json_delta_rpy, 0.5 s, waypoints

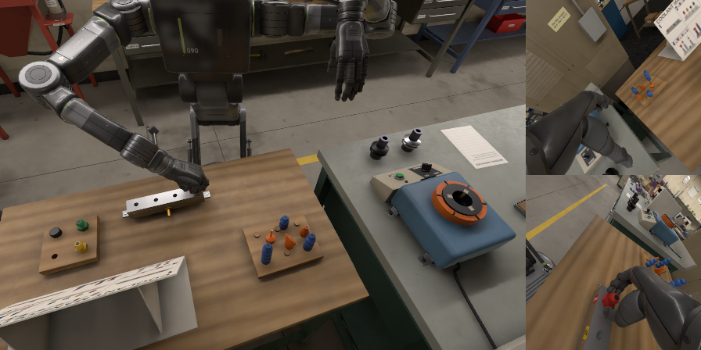R 427 -45 902, 0 0 -100, -8 100 0, 25, tips 14 26 125, 24 67 125, 6 66 125, -10 43 56, -22 42 51. L 335 351 1223, 0 0 -100, -100 0 0, 96, tips 15 12 123, 21 -106 124, 4 -106 125, -13 -107 122, -28 -104 102. Base. Camera 967 98 1640, -62 9 -78, 7 100 6

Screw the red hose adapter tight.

{"right": {"position": {"x": 0.5, "y": 1.5, "z": -0.5}, "rotation": {"roll": -0.2, "pitch": -0.2, "yaw": 53.6}, "grip": 0.35, "thumb": {"thumb_x": 1.0, "thumb_y": -4.5, "thumb_z": -1.0}, "index": {"index_x": 0.0, "index_y": 4.1, "index_z": 0.0}, "middle": {"middle_x": 0.0, "middle_y": 5.0, "middle_z": 0.0}, "ring": {"ring_x": 0.1, "ring_y": -2.0, "ring_z": 7.9}, "little": {"little_x": 1.0, "little_y": -2.6, "little_z": 4.2}}, "left": {"position": {"x": 0.5, "y": 0.3, "z": -0.2}, "rotation": {"roll": 0.1, "pitch": 0.0, "yaw": 0.0}}}
